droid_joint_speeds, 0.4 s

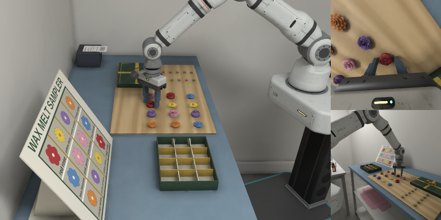R joints 19 51 84 0 46 -45, 649 -201 27, -1 0 -100, 44 -90 -1, 48. Torso joints 534. Base. Camera 1108 925 721, -36 -78 -51, -92 40 4

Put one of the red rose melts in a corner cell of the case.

[0.00, 0.01, -0.01, 0.00, 0.00, 0.00, 0.70, 0.000, 0.000, 0.000, 0.000]
